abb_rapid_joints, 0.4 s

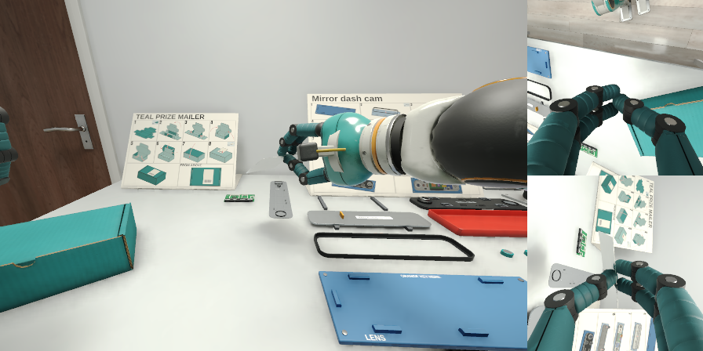R joints 35 61 -43 136 -6 -59 73, 501 -168 196, 94 25 -24, 23 5 97, 0, tips 0 -6 145, 12 7 146, -12 7 146. L joints 66 59 -34 104 101 -99 -46, 424 170 217, -10 -36 -93, 23 90 -37, 0, tips 0 6 145, 12 -3 146, -12 -3 146. Torso joints 486. Base. Head -17 18. Camera 198 -27 266, 91 -28 -31, -29 -96 0
T_ROB_R: MoveAbsJ [34.8,61.1,-43.0,135.8,-5.7,-59.2,72.5], vmax, fine, tool0;
T_ROB_R: g_MoveTo 0.0;
T_ROB_R: Set_thumb [0.0,-5.8,144.6];
T_ROB_R: Set_index [11.5,6.5,146.0];
T_ROB_R: Set_middle [-11.5,7.1,146.2];
T_ROB_L: MoveAbsJ [65.7,58.5,-34.2,103.8,101.3,-99.2,-46.4], vmax, fine, tool0;
T_ROB_L: g_MoveTo 0.0;
T_ROB_L: Set_thumb [0.0,5.9,144.9];
T_ROB_L: Set_index [11.5,-2.9,146.1];
T_ROB_L: Set_middle [-11.5,-2.9,146.0];
Set_torso [485.6];
Set_base [0.0,0.0,0.0];
Set_head [-17.0,18.0];

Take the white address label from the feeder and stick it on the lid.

T_ROB_R: MoveAbsJ [34.7,61.2,-42.9,135.8,-5.7,-59.0,72.6], vmax, fine, tool0;
T_ROB_R: Set_thumb [0.0,3.5,139.9];
T_ROB_R: Set_index [11.5,-2.9,141.5];
T_ROB_R: Set_middle [-11.5,-1.6,142.5];
T_ROB_L: MoveAbsJ [65.8,58.4,-34.3,103.7,101.3,-99.2,-46.3], vmax, fine, tool0;
T_ROB_L: Set_thumb [0.0,4.6,144.5];
T_ROB_L: Set_index [11.5,-0.7,145.7];
T_ROB_L: Set_middle [-11.5,-0.6,145.6];
Set_base [19.1,53.6,2.4];
Set_head [-16.9,18.1];
